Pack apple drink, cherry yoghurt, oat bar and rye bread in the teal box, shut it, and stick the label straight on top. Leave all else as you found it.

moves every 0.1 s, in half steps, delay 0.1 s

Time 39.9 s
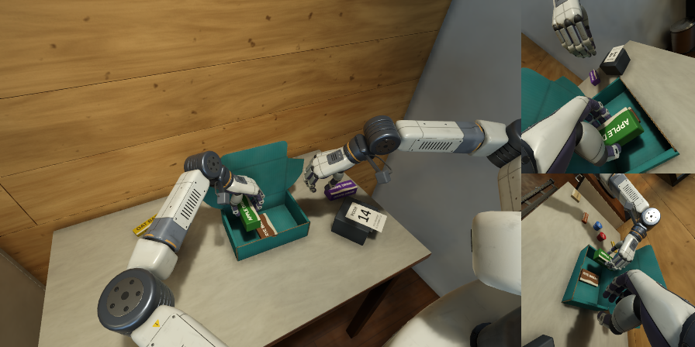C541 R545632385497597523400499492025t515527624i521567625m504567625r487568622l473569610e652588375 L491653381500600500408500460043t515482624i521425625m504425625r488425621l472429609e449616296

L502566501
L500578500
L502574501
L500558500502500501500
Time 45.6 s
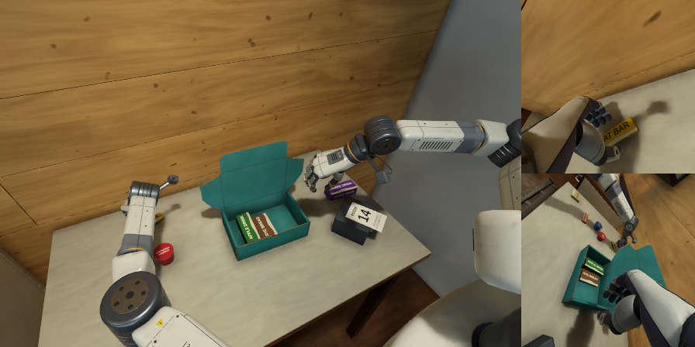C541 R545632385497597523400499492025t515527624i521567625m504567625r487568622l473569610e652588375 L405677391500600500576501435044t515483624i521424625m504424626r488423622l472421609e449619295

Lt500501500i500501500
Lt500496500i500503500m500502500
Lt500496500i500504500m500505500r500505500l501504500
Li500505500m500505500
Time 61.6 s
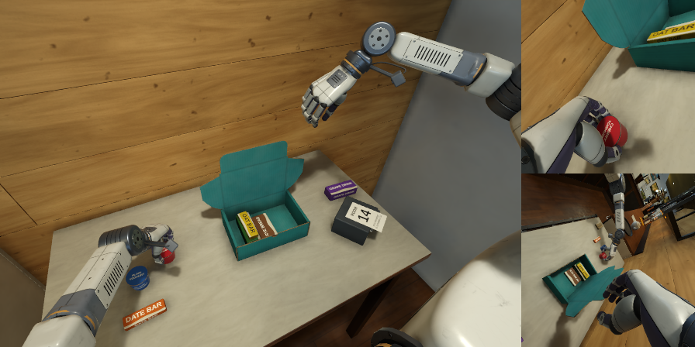C541 R542590408487595529418506443025t515527624i521567625m504567625r487568622l473569610e639558380 L431671359499600500493500400049t515485624i521421625m504421625r487427621l473425609e438596258

L576426519500498500500
L589430527501496498500
L591442531500494500500e499480521
L599454533500494500500e502488534
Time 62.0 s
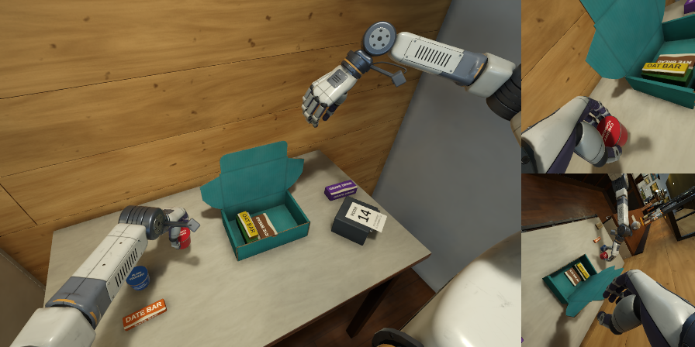C541 R542590408487595529418506443025t515527624i521567625m504567625r487568622l473569610e639558380 L448657364499600500496500400049t515485624i521421625m504421625r487427621l473425609e438591260

L604466534500492500500e506496544
L607476533499492497500e509502550
L609482532501492498500
L609488532500492500500
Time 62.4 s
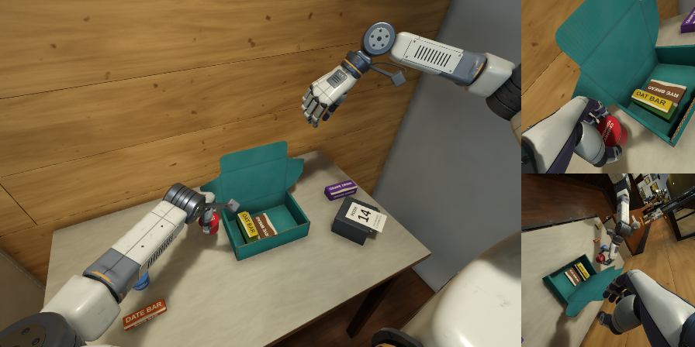C541 R542590408487595529418506443025t515527624i521567625m504567625r487568622l473569610e639558380 L467652370500600500501500400049t515485624i521421625m504421625r487427621l473425609e439591267

R500500500 L611490534500492500500
L610492535498492499500
L609496537500492500500e538514583
L608498541500492500500e547514588
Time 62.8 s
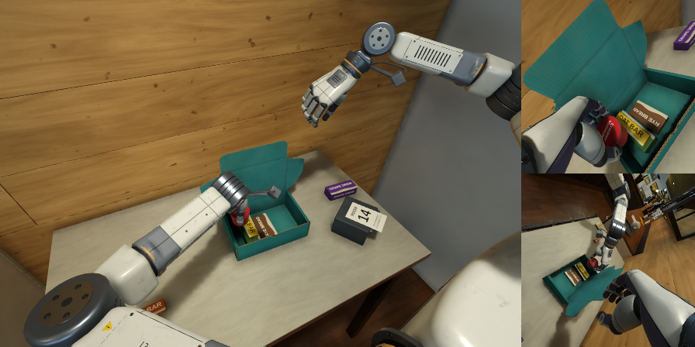C541 R542590408487595529418506443025t515527624i521567625m504567625r487568622l473569610e639558380 L489650377499600500507500400049t515485624i521421625m504421625r487427621l473425609e443594281

L605502544500492500500e554514588
L603508550500494500500e563518588
L596512550500494500500e567516582
L580512545e560514566
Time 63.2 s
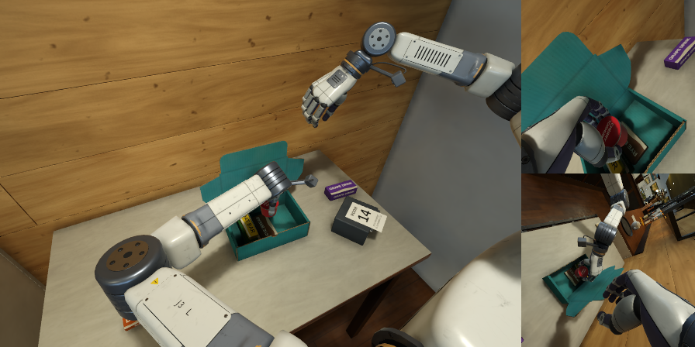C541 R542590408487595529418506443025t515527624i521567625m504567625r487568622l473569610e639558380 L511651386499600500512500401049t515485624i521421625m504421625r487427621l473425609e454597299

L559508534500496500500
L531504519
L510500506
hold
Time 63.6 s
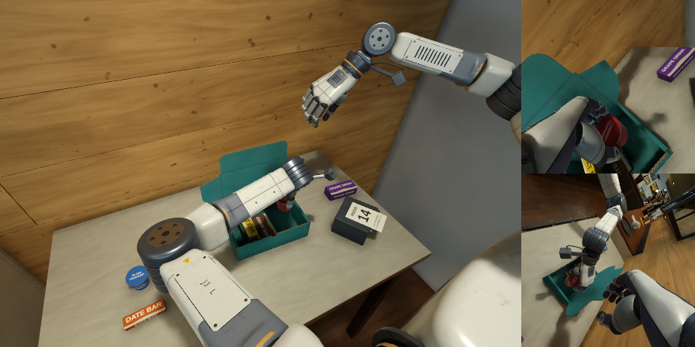C541 R542590408487595529418506443025t515527624i521567625m504567625r487568622l473569610e639558380 L521653393499600500514500401049t515485624i521421625m504421625r487427621l473425609e465599310

hold
hold
L501528498501500498500
L501558498
